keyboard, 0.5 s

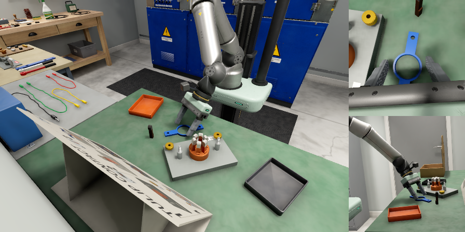R 25 462 523, -48 83 -28, -50 0 86, 73. Camera 486, -1 62 79, 100 2 0

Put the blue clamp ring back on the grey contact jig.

> f7
